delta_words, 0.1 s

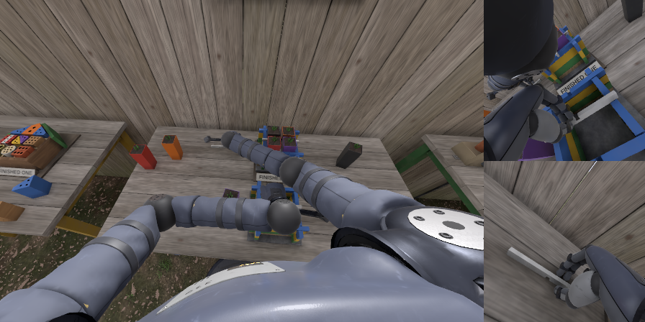R -62 683 588, 0 99 11, 4 -11 99, 16, tips 15 31 124, 24 62 126, 6 62 125, -10 40 66, -21 39 59. L 114 551 208, 0 100 0, -8 0 -100, 2, tips 14 -38 124, 24 -54 125, 7 -55 126, -10 -43 56, -22 -42 51. Base. Camera 701, 0 82 58, 100 0 0

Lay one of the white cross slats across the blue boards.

R right 0 open 1t500500500i500501500m500500500r500500500l500500500 L right 1 down 1 tipaway 1 close 2t502482493i498506497m499509496r500500500l500500500 B500500500
